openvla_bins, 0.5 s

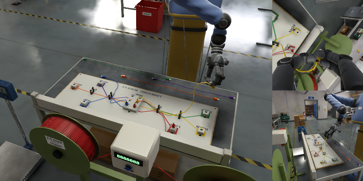R 416 -26 1310, -14 99 -5, 28 -1 -96, 0, tips 0 -14 161, 15 -1 157, -15 17 162. Base. Camera 1184, 0 -76 -64

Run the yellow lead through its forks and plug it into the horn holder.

113 100 129 128 128 128 0 128 128 128 128 128 128 128 128 128 128 128 128
